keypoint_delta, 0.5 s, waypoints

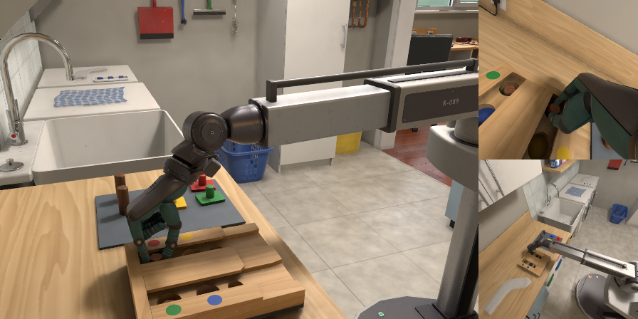R -142 416 590, 9 97 -23, -94 0 -34, 3, tips 15 30 122, 16 63 122, 7 32 71, -8 28 64, -17 31 57. Base. Camera 1339, 0 38 93, 100 0 0

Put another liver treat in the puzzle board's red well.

R500500500515500505485500495t499485500i499503500m500500499r500501498l500500501 B500500500
